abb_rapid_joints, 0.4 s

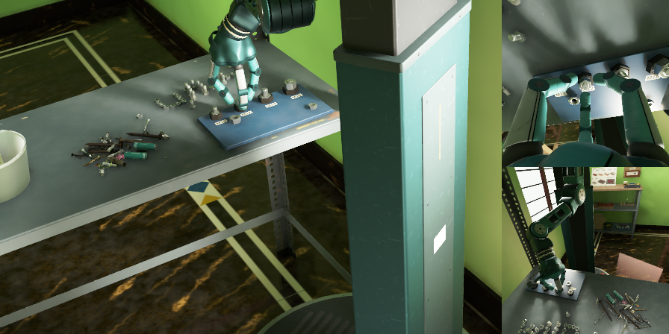R joints 43 1 79 38 -65 107, 362 -179 737, -1 0 -100, -95 -32 1, 30, tips 0 -23 153, 20 12 152, -20 12 152. Torso joints 752. Base. Camera -648 1034 1566, 54 -65 -54, -81 -57 -12
MoveAbsJ [42.9,1.5,78.8,38.5,-64.6,106.5], vmax, fine, tool0;
g_MoveTo 29.7;
Set_thumb [0.0,-23.1,152.5];
Set_index [19.9,11.5,152.2];
Set_middle [-20.2,11.7,152.4];
Set_torso [752.5];
Set_base [0.0,0.0,0.0];

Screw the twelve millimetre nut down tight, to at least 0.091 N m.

MoveAbsJ [43.4,13.3,63.2,35.7,-94.6,62.4], vmax, fine, tool0;
g_MoveTo 29.9;
Set_thumb [0.0,-23.2,152.5];
Set_index [18.9,11.4,152.2];
Set_middle [-19.8,11.4,152.4];
Set_base [0.1,0.0,0.0];
